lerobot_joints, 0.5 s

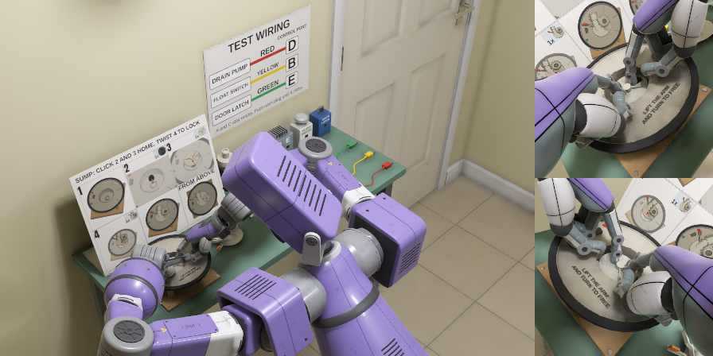R joints 129 20 -84 120 66 -79 82, 429 99 56, -12 14 -98, 91 41 -6, 0, tips 33 78 95, 29 110 121, 5 40 64, -10 38 59. L joints 16 112 21 133 97 -42 32, 428 203 56, -12 -13 -98, -91 41 6, 0, tips 32 -78 94, 29 -109 121, 5 -40 64, -10 -37 58. Torso joints 293. Base. Camera -588 797 1337, 57 -52 -63, -68 -73 -1
{"right_j1.pos": 128.8, "right_j2.pos": 19.7, "right_j3.pos": -83.8, "right_j4.pos": 120.1, "right_j5.pos": 65.8, "right_j6.pos": -78.5, "right_j7.pos": 82.0, "right_grip.pos": 0, "right_thumb_x.pos": 33.0, "right_thumb_y.pos": 77.9, "right_thumb_z.pos": 94.6, "right_index_x.pos": 29.5, "right_index_y.pos": 109.7, "right_index_z.pos": 121.1, "right_middle_x.pos": 5.5, "right_middle_y.pos": 40.3, "right_middle_z.pos": 64.1, "right_ring_x.pos": -9.9, "right_ring_y.pos": 37.8, "right_ring_z.pos": 58.6, "left_j1.pos": 15.6, "left_j2.pos": 112.1, "left_j3.pos": 21.1, "left_j4.pos": 132.6, "left_j5.pos": 97.3, "left_j6.pos": -42.2, "left_j7.pos": 32.1, "left_grip.pos": 0, "left_thumb_x.pos": 32.4, "left_thumb_y.pos": -78.0, "left_thumb_z.pos": 94.2, "left_index_x.pos": 29.3, "left_index_y.pos": -109.0, "left_index_z.pos": 121.0, "left_middle_x.pos": 5.2, "left_middle_y.pos": -40.0, "left_middle_z.pos": 64.1, "left_ring_x.pos": -10.1, "left_ring_y.pos": -37.4, "left_ring_z.pos": 58.3, "t1.pos": 292.9, "forward.pos": 0.0, "left.pos": 0.0, "turn_left.pos": 0.0}

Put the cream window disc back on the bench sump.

{"right_j1.pos": 129.3, "right_j2.pos": 18.9, "right_j3.pos": -83.1, "right_j4.pos": 118.9, "right_j5.pos": 67.7, "right_j6.pos": -78.8, "right_j7.pos": 80.7, "right_grip.pos": 0, "right_thumb_x.pos": 32.7, "right_thumb_y.pos": 77.6, "right_thumb_z.pos": 94.9, "right_index_x.pos": 33.4, "right_index_y.pos": 113.6, "right_index_z.pos": 120.1, "right_middle_x.pos": 5.4, "right_middle_y.pos": 39.7, "right_middle_z.pos": 64.0, "right_ring_x.pos": -9.9, "right_ring_y.pos": 37.8, "right_ring_z.pos": 58.5, "left_j1.pos": 15.1, "left_j2.pos": 113.4, "left_j3.pos": 22.3, "left_j4.pos": 132.1, "left_j5.pos": 99.6, "left_j6.pos": -42.7, "left_j7.pos": 31.2, "left_grip.pos": 0, "left_thumb_x.pos": 32.3, "left_thumb_y.pos": -78.0, "left_thumb_z.pos": 94.1, "left_index_x.pos": 32.3, "left_index_y.pos": -114.6, "left_index_z.pos": 119.8, "left_middle_x.pos": 5.2, "left_middle_y.pos": -40.0, "left_middle_z.pos": 64.2, "left_ring_x.pos": -10.0, "left_ring_y.pos": -37.2, "left_ring_z.pos": 58.9, "t1.pos": 292.7, "forward.pos": 0.1, "left.pos": 0.0, "turn_left.pos": 0.0}
